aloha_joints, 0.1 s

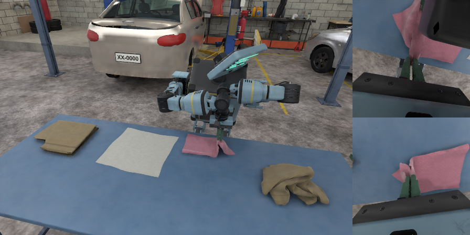R joints 130 6 -78 87 -84 100 82, 482 48 931, 0 5 -100, 1 -100 -5, 2. L joints 151 22 -93 119 116 -87 96, 365 50 942, -1 5 -100, 1 -100 -5, 8. Torso joints 291. Base. Camera 1420 2 1588, -84 -17 -51, -21 98 2
[2.634, 0.378, -1.622, 2.078, 2.026, -1.526, 1.677, 0.07, 2.277, 0.099, -1.360, 1.520, -1.464, 1.745, 1.435, 0.02, 0.291, 0.000, 0.000, 0.000]

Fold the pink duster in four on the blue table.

[2.645, 0.300, -1.613, 2.017, 2.038, -1.534, 1.694, 0.04, 2.311, 0.173, -1.389, 1.574, -1.412, 1.707, 1.422, 0.00, 0.290, 0.000, 0.000, 0.000]
